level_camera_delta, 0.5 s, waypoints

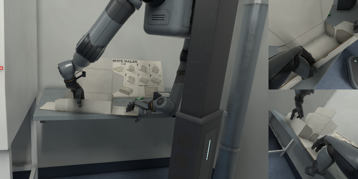R 27 421 1191, -39 85 36, -62 -53 58, 62, tips 17 7 124, 27 86 125, 6 87 125, -16 86 121. L -270 379 1172, 21 94 -26, -8 -24 -97, 0, tips 18 -40 122, 24 -54 122, 6 -55 121, -13 -53 121. Base. Camera 1224, 2 22 97, 100 -8 0

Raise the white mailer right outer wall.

R489460529498492498501t500499500i500501500r500501500 L500510496498500500500t503476488i499511496m500503499r500501500 B500500500
